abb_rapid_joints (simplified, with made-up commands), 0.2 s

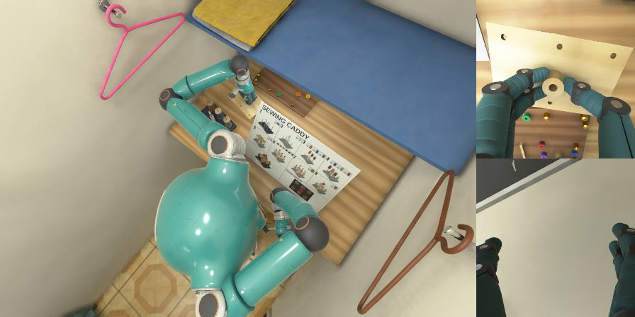R joints 137 -10 -124 102 131 -114 39, 267 -113 109, 17 -99 -1, 35 7 -93, 126, tips 0 -75 146, 12 74 147, -12 74 147. L joints -50 39 78 131 -91 102 124, 55 554 99, 1 1 -100, -78 63 0, 13, tips 0 16 145, 12 -15 147, -12 -14 146. Torso joints 411. Base. Camera 203 -22 1073, -15 28 -95, 99 10 -13
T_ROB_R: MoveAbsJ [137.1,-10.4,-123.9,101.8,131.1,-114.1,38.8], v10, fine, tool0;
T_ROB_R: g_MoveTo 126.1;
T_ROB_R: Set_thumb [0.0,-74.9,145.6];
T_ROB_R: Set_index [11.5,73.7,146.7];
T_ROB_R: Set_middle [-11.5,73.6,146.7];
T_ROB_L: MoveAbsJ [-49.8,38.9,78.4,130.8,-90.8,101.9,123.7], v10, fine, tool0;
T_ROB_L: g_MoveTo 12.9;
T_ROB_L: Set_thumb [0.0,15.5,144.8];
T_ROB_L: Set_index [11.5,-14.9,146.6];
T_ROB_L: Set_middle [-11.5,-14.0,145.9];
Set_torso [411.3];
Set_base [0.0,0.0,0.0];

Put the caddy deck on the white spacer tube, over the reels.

T_ROB_L: MoveAbsJ [-54.1,32.2,85.6,134.5,-84.7,104.5,119.4], v300, fine, tool0;
T_ROB_L: g_MoveTo 0.4;
T_ROB_L: Set_thumb [0.0,-4.6,135.2];
T_ROB_L: Set_index [11.5,2.1,139.6];
T_ROB_L: Set_middle [-11.5,1.3,139.3];
Set_base [0.1,-0.1,0.0];
